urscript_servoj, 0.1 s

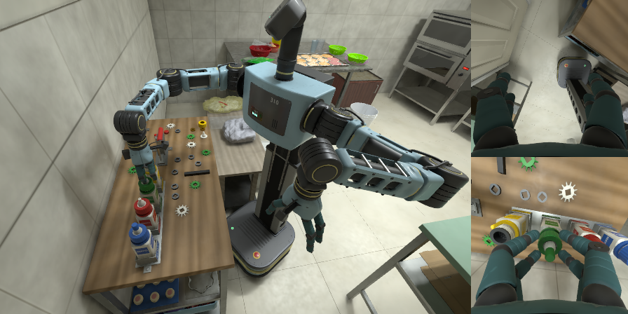R joints 90 29 -89 75 91 -91 -25, 554 -139 1051, -2 1 -100, 32 95 1, 28, tips 19 -22 131, 19 22 131, -19 22 131, -19 -22 131. L joints 106 86 -88 124 -79 104 -50, 362 341 1140, 0 0 -100, 0 -100 0, 112, tips 19 66 131, 19 -66 131, -19 -66 131, -19 66 131. Torso joints 778. Base. Camera 685 458 1628, -51 -55 -66, -76 65 5
servoj([1.5741, 0.4999, -1.5561, 1.3057, 1.5881, -1.5883, -0.4342]) # right
rq_move(192) # right
set_thumb([0.019, -0.022, 0.131]) # right
set_index([0.019, 0.022, 0.131]) # right
set_middle([-0.019, 0.022, 0.131]) # right
set_ring([-0.019, -0.022, 0.131]) # right
servoj([1.8502, 1.4985, -1.5317, 2.1706, -1.3717, 1.8195, -0.8740]) # left
rq_move(0) # left
set_thumb([0.019, 0.066, 0.131]) # left
set_index([0.019, -0.066, 0.131]) # left
set_middle([-0.019, -0.066, 0.131]) # left
set_ring([-0.019, 0.066, 0.131]) # left
set_torso([0.778])
set_base([0.000, 0.000, 0.0000])

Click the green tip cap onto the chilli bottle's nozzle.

servoj([1.5703, 0.5010, -1.5573, 1.3069, 1.5853, -1.5843, -0.4341]) # right
rq_move(191) # right
set_middle([-0.019, 0.023, 0.131]) # right
set_base([0.000, 0.000, 0.0002])
